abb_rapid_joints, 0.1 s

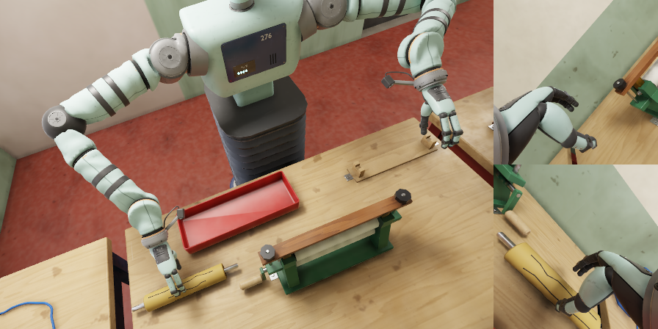R joints 46 86 -75 105 16 -30 99, 501 -411 68, 25 0 -97, 97 1 25, 57, tips 13 5 104, 18 74 105, 4 75 105. L joints 37 85 -31 130 56 -62 79, 493 283 256, 37 -5 -93, -92 12 -38, 59, tips 13 -3 104, 18 -75 105, 4 -75 105. Torso joints 290. Base. Camera 777 -208 796, -60 9 -80, 34 93 -15
T_ROB_R: MoveAbsJ [46.2,86.4,-74.8,105.0,16.2,-30.2,99.4], vmax, fine, tool0;
T_ROB_R: g_MoveTo 57.3;
T_ROB_R: Set_thumb [12.7,4.6,104.3];
T_ROB_R: Set_index [18.0,74.2,105.1];
T_ROB_R: Set_middle [3.8,74.7,104.9];
T_ROB_L: MoveAbsJ [37.1,85.4,-31.3,129.6,55.8,-61.8,78.9], vmax, fine, tool0;
T_ROB_L: g_MoveTo 59.5;
T_ROB_L: Set_thumb [12.8,-3.3,104.5];
T_ROB_L: Set_index [17.8,-75.3,105.3];
T_ROB_L: Set_middle [3.6,-75.3,105.3];
Set_torso [289.8];
Set_base [0.0,0.0,0.0];

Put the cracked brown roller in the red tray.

T_ROB_R: MoveAbsJ [45.2,85.8,-74.2,104.6,15.0,-30.5,100.1], vmax, fine, tool0;
T_ROB_R: g_MoveTo 57.8;
T_ROB_R: Set_thumb [12.7,4.2,104.3];
T_ROB_R: Set_index [18.0,74.3,105.0];
T_ROB_R: Set_middle [3.8,75.0,104.9];
T_ROB_L: MoveAbsJ [37.2,85.4,-31.3,129.6,55.8,-61.9,78.8], vmax, fine, tool0;
T_ROB_L: g_MoveTo 60.0;
T_ROB_L: Set_thumb [12.8,-2.9,104.4];
T_ROB_L: Set_index [17.7,-76.1,105.3];
Set_base [0.1,0.1,0.0];
